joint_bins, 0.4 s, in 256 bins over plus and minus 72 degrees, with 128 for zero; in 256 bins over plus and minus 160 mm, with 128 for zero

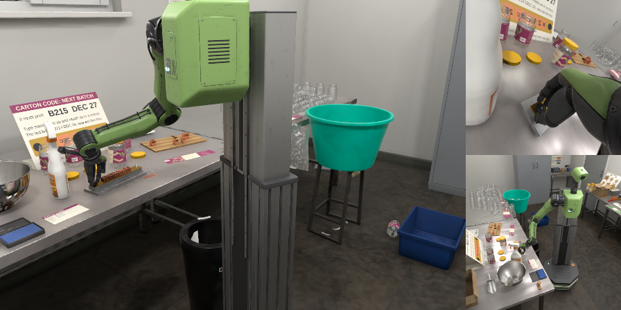R joints -15 38 96 -97 125, 281 -503 48, 7 -11 -99, -47 -88 7, 21, tips 15 27 124, 24 63 125, 6 63 125, -10 43 56. Torso joints 791. Base. Camera 450 919 614, -44 -83 -33, -88 47 -1

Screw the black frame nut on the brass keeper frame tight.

100 145 139 179 88 61 128 127 128 128 128 128 128 128 128 128 128 128 128 128 128 128
